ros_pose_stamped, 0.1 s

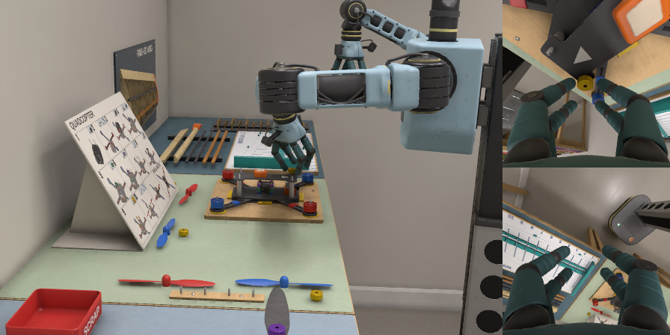R 326 -423 254, 0 0 -100, -70 71 0, 42, tips 19 -29 131, 19 29 131, -19 29 131, -19 -29 131. L 390 -52 89, -16 -32 -94, 89 -45 0, 28, tips 18 22 131, 19 -22 131, -19 -21 131, -19 22 131. Base. Camera 9 1534 509, 29 -92 -26, -95 -31 2
right_pose: {position: {x: 0.3256, y: -0.4235, z: 0.2540}, orientation: {x: -0.379, y: 0.925, z: 0.000, w: 0.001}}
right_gripper: {position: 0.0419}
right_thumb: {thumb_x: 0.0186, thumb_y: -0.0292, thumb_z: 0.1306}
right_index: {index_x: 0.0186, index_y: 0.0290, index_z: 0.1314}
right_middle: {middle_x: -0.0186, middle_y: 0.0290, middle_z: 0.1314}
right_ring: {ring_x: -0.0186, ring_y: -0.0290, ring_z: 0.1314}
left_pose: {position: {x: 0.3901, y: -0.0523, z: 0.0890}, orientation: {x: 0.837, y: 0.517, z: -0.151, w: 0.095}}
left_gripper: {position: 0.0280}
left_thumb: {thumb_x: 0.0183, thumb_y: 0.0222, thumb_z: 0.1311}
left_index: {index_x: 0.0186, index_y: -0.0221, index_z: 0.1313}
left_middle: {middle_x: -0.0186, middle_y: -0.0215, middle_z: 0.1313}
left_ring: {ring_x: -0.0186, ring_y: 0.0216, ring_z: 0.1310}
base: {forward: 0.0000, left: 0.0000, turn_left: 0.000}

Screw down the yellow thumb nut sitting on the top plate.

right_pose: {position: {x: 0.3256, y: -0.4238, z: 0.2540}, orientation: {x: -0.379, y: 0.925, z: 0.000, w: 0.001}}
right_thumb: {thumb_x: 0.0186, thumb_y: -0.0299, thumb_z: 0.1312}
right_index: {index_x: 0.0186, index_y: 0.0293, index_z: 0.1314}
right_middle: {middle_x: -0.0186, middle_y: 0.0293, middle_z: 0.1314}
right_ring: {ring_x: -0.0186, ring_y: -0.0293, ring_z: 0.1314}
left_pose: {position: {x: 0.3986, y: -0.0539, z: 0.0895}, orientation: {x: 0.626, y: 0.758, z: -0.116, w: 0.140}}
left_gripper: {position: 0.0278}
left_thumb: {thumb_x: 0.0183, thumb_y: 0.0226, thumb_z: 0.1312}
left_index: {index_x: 0.0186, index_y: -0.0227, index_z: 0.1312}
left_middle: {middle_x: -0.0186, middle_y: -0.0217, middle_z: 0.1316}
left_ring: {ring_x: -0.0186, ring_y: 0.0212, ring_z: 0.1304}
base: {forward: -0.0001, left: 0.0000, turn_left: 0.000}
